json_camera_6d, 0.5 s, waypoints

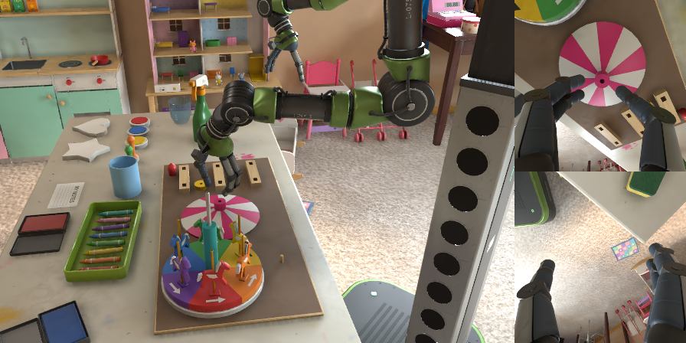R 99 -353 1689, -1 86 51, -76 -33 55, 126, tips 0 -75 146, 12 74 147, -12 74 147. L -95 32 1143, 1 87 49, -83 -26 49, 43, tips 0 30 146, 12 -29 147, -12 -29 146. Base. Camera 707, 0 -87 -50
{"right": {"position": [0.099, -0.353, 1.689], "rotation": [-0.646, 0.383, -0.661, -0.763, -0.333, 0.554], "gripper": 0.126, "thumb": [0.000, -0.075, 0.146], "index": [0.012, 0.074, 0.147], "middle": [-0.012, 0.074, 0.147]}, "left": {"position": [-0.095, 0.032, 1.143], "rotation": [-0.553, 0.416, -0.722, -0.833, -0.263, 0.487], "gripper": 0.043, "thumb": [0.000, 0.030, 0.146], "index": [0.012, -0.029, 0.147], "middle": [-0.012, -0.029, 0.146]}, "base": [0.000, 0.000, 0.000]}

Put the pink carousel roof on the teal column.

{"right": {"position": [0.099, -0.353, 1.689], "rotation": [-0.646, 0.383, -0.660, -0.763, -0.333, 0.554], "gripper": 0.126, "thumb": [0.000, -0.075, 0.146], "index": [0.012, 0.074, 0.147], "middle": [-0.012, 0.074, 0.147]}, "left": {"position": [-0.096, 0.075, 1.181], "rotation": [-0.568, 0.410, -0.714, -0.823, -0.279, 0.494], "gripper": 0.043, "thumb": [0.000, 0.030, 0.146], "index": [0.012, -0.029, 0.147], "middle": [-0.012, -0.030, 0.146]}, "base": [0.000, 0.000, 0.000]}
